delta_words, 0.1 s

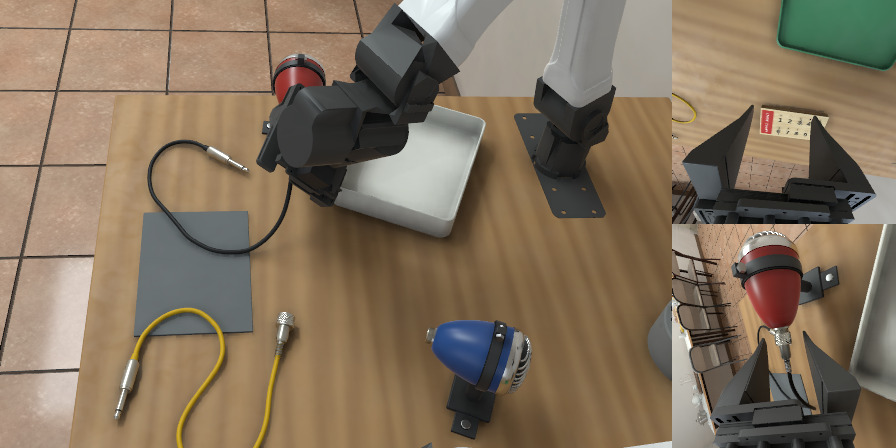R 3 588 690, -53 69 49, 79 62 -2, 48. L 84 551 110, 1 100 3, 12 2 -99, 75. Camera 663, 7 74 67, 100 -9 0

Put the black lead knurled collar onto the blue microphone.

R left 1 down 6 near 1 tipleft 18 L right 0
